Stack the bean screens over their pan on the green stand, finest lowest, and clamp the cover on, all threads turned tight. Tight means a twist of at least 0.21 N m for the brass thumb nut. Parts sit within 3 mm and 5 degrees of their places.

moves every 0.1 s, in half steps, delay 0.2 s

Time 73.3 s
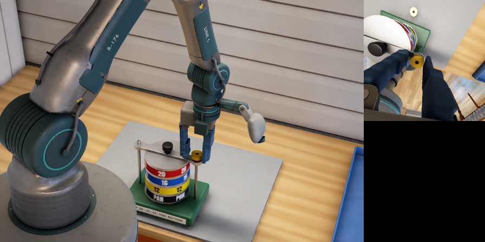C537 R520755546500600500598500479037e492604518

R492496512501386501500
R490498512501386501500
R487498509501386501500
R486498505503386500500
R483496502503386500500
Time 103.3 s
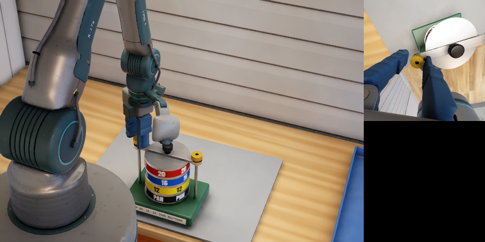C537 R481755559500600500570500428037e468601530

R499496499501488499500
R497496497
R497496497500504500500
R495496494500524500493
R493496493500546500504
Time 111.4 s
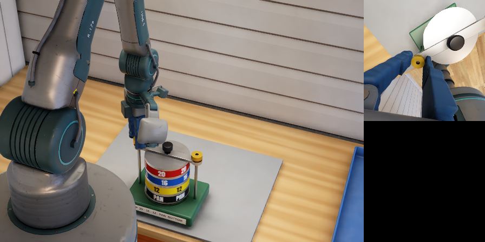C537 R479755558500600500520500402028e467600530

R484498501500610500500
R486498505500608500500
R487498507501608501500
R488498508501608501500
R491498511501610501500
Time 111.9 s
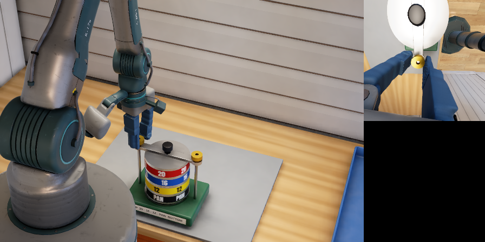C537 R475755559501600500426500433028e465601531

R494498511501610501500
R497498511501608499500
R500498511501608499500
R502498511501608499500
R505498509501608499500
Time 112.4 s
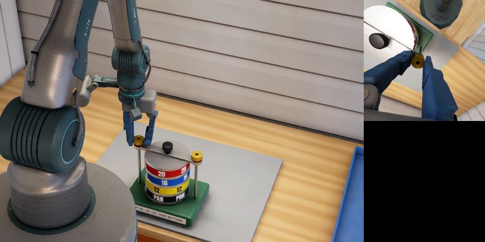C537 R475755562500600500404500529028e464601532

R507498507501610499500
R510498505500610497500
R511498503500608497500
R511498500499608499500
R511498498499608499500
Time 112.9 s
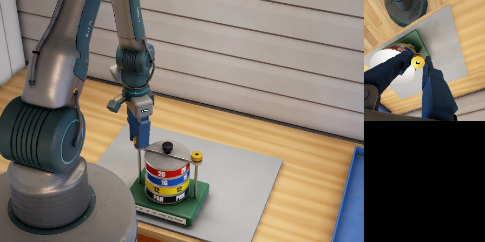C537 R477755565499600500477499597028e465602532

R512498495499608499500
R512498492497608497500
R509498489497608497500
R508498488499608499500
R505498485499608499500
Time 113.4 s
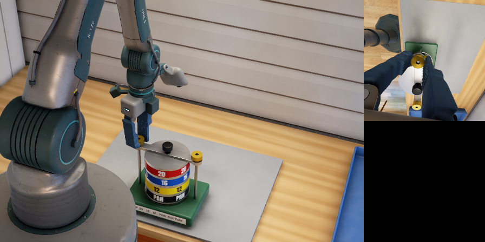C537 R480756564500600501564500577028e467602532

R502498485497604500500
R499498487497586500500
R499498490497560500510
R497498494497532500509
hold
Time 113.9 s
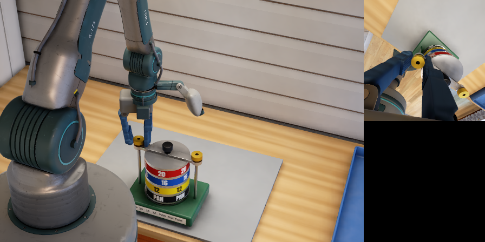C537 R482756561500600501600500497028e468602531

R497498497500500500500
hold
hold
hold
R500496497500496500500
R501496499500488500500
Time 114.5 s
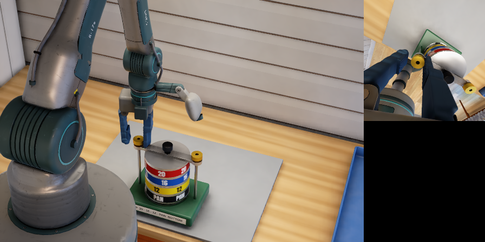C537 R482756561500600500599500489037e469602531

R500498503500466500500
R498498507500440500500
R495498510500414500500
R492498512500396500500
R490498512501386501500
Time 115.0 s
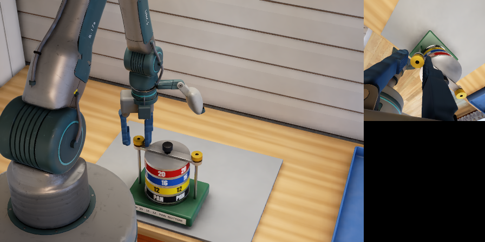C537 R482756562500600500599500515037e469602531

R487496509501384501500
R486496505501386501500
R483498502501386501500
R483498499501386501500
R483498497501386501500
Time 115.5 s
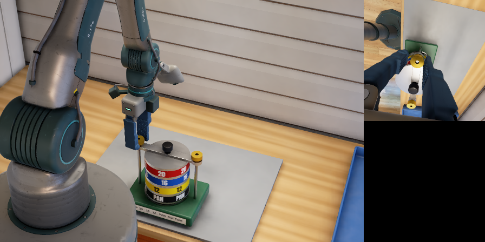C537 R479755565500600500527500596037e466602533

R483498494501386501500
R483498491501386501500
R486496488500386500500
R489496485500386500500
R492498483501386501500
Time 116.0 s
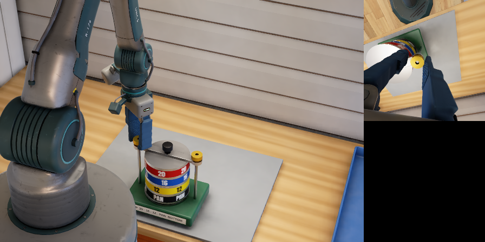C537 R475756564500600500427500569037e464602533

R496498481500386503500
R501498480499386501500
R503498483500386500500
R506498486500386500500
R508498485500386500500
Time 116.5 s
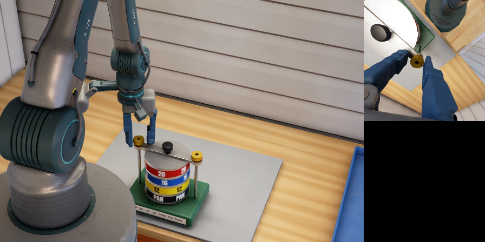C537 R474755560500600500405500468037e464601531

R510498488500384500500
R513498491500384500500
R514498495500386500500
R514498498500386500500
R513498502500386500500
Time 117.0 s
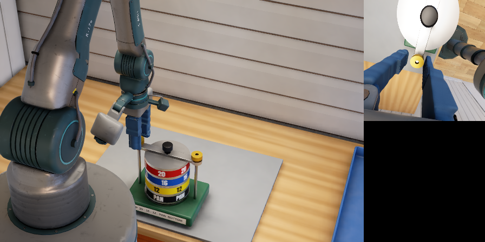C537 R477755558500600500474500404037e466600530

R511498503500388500500
R508498506501404499500
R504496507501426499485
R500496503500460500500
R499498499500488500500
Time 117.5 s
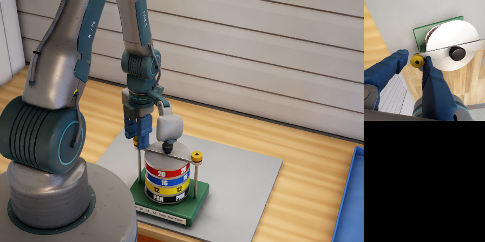C537 R481756559500600500574500432037e468601530

hold
R497498497501504499500
R496498496501522499500
R495498494500546500500
R490498493500574500500
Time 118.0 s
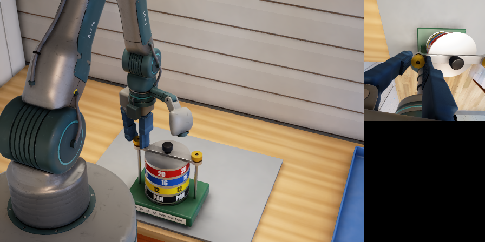C537 R481755559500600500579500439028e468601530

R488498492500598500500
R486498494500608500500
R485498495500608500500
R485498498500608500500
R484498501500608500500
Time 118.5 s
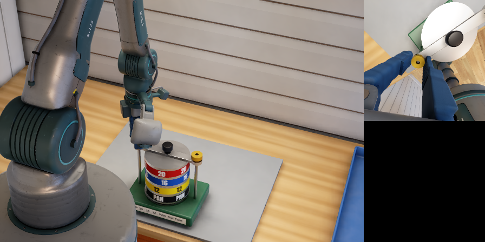C537 R479755558500600500520500402028e467601530

R487498504501610501500
R488498505501610501500
R490498507501608501500
R493498510501608501500
R495498510500610500500
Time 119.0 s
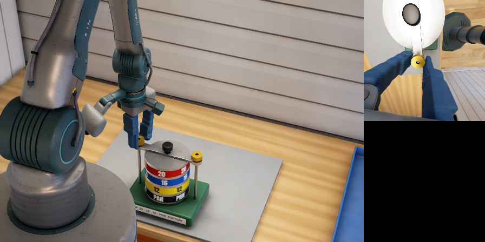C537 R475755559500600500420500441028e464601531

R497498511501610499500
R501498510501608499500
R502498509501608499500
R505498509501608499500
R507498507500608497500
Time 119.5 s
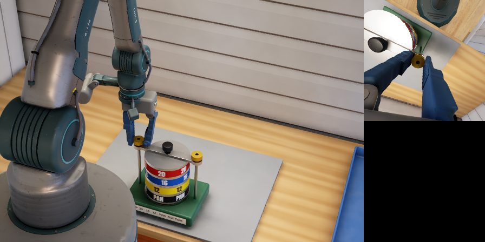C537 R475756563500600500408500539028e464602532

R510498505500608497500
R510498502500610497500
R511498500499610499500
R511498498499608499500
R512498495497608497500
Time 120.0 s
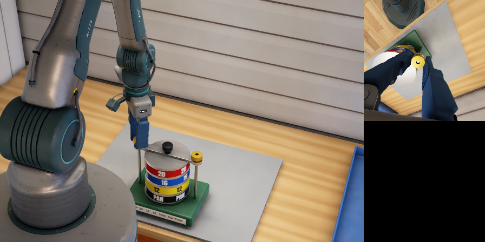C537 R478756565499600501486499599028e466602532

R510498490497608497500
R509498489499608499500
R508498488499608499500
R503498486499608499500
R502498485497604500500
